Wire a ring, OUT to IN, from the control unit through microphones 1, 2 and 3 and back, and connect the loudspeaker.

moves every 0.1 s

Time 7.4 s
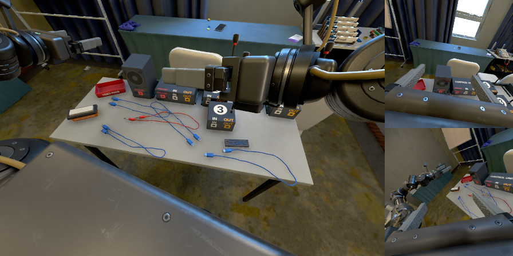C555 R500538305419529551559539571110e617523283 L417551370526525593596505472110e350532264 E524554

R500500500500500500460
R503504503500501499460
R507511507500504498460
R514522513499507496460
R521533520499511494463
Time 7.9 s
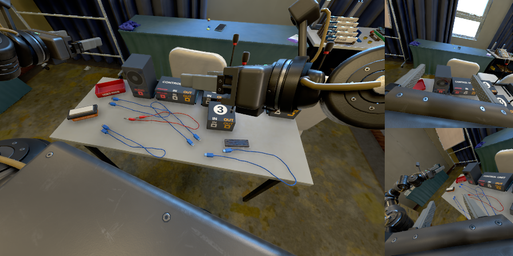C555 R503543308423532555564538567067e617524283 L417551370526525593596505472110e351532264 E524554

R526541525499514492500
R528543527499514492500
R528543527498514492500
R529544527498515491500
R529544527499515491500
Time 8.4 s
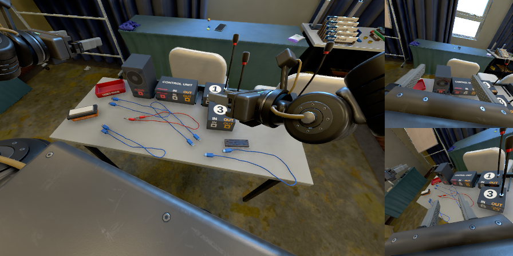C555 R519568324448544573585527545044e616530285 L417551370526525593596505472110e350532264 E524554

R528543526499515492500e488508510
R529544526499515491500e486508511
R529543526499515491500e485507511
R529543526498515492500e484501510
R529543526498515492500e482503511
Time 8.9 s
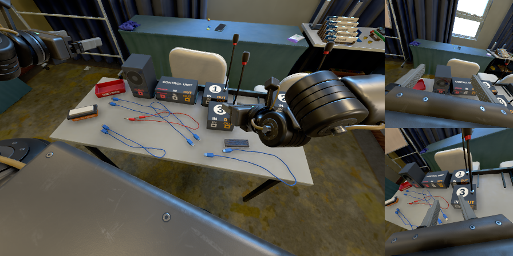C555 R533590337474552582597515522044e610535290 L417551370526525593596505472110e350532264 E524554

R528542526499515492500e481513512
R526541526499514492500e480514512
R521537525499511493500e485515508
R514531524499508495500e491519506
R509525523499506497500e495519504
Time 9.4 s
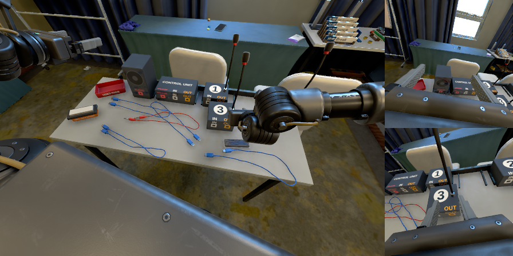C555 R546612352501555584600501498044e603544295 L417551370526525593596505472110e351532263 E524554

R505521520499504498500
R501515515499502499500
R500508509
R500503504
hold
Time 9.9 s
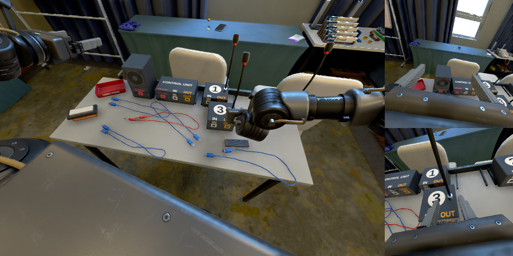C555 R547618358504556583600500495044e602549296 L417551370526525593596505472110e351532264 E524554

hold
hold
R500506506500500500487
R501513512
R502519517
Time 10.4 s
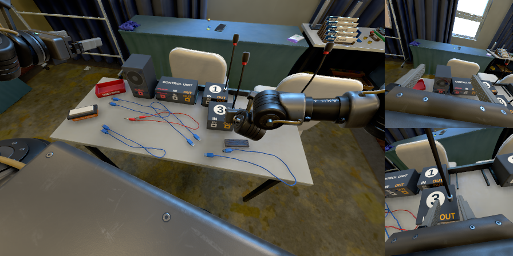C555 R547621361504556583600500495042e602551296 L417551370526525593596505472110e351532264 E524554

R502522521500500501500
R501519520
R501514515
R501508510
R501504506
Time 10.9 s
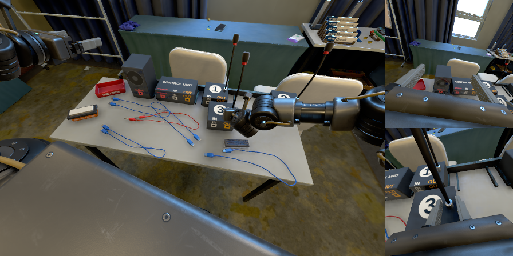C555 R547630370504556583600500495031e600556297 L417551370526525593596505472110e351532263 E524554

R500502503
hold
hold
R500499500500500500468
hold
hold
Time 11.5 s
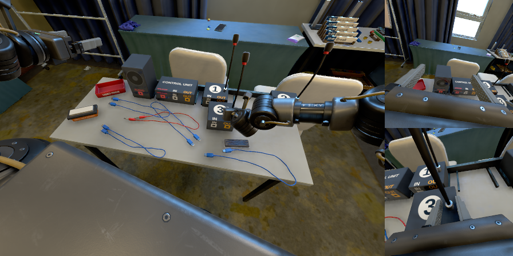C555 R547630371504556583600500495031e600556297 L417551370526525593596505472110e350532264 E524554

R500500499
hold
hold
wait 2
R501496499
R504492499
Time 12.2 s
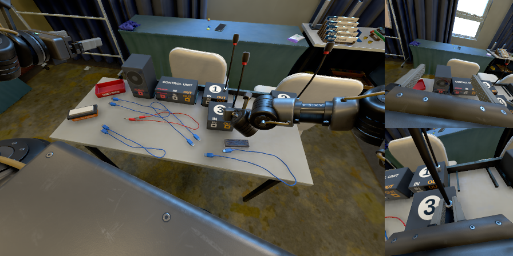C555 R547630371504556583600500495017e600556297 L417551370526525593596505472110e350532263 E524554

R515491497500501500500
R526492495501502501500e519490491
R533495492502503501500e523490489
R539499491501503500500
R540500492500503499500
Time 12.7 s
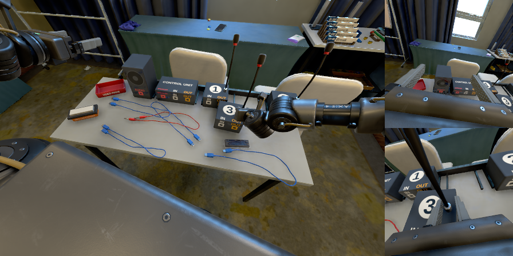C555 R560628368505556583600501493029e610552292 L417551370526525593596504472110e351532263 E524554

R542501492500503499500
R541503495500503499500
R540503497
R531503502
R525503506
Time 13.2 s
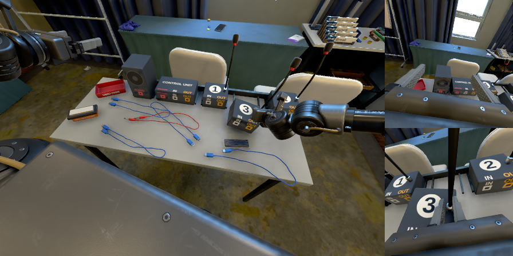C555 R577627367508556583600501490018e621549285 L417551370526525593596505472110e350532264 E524554

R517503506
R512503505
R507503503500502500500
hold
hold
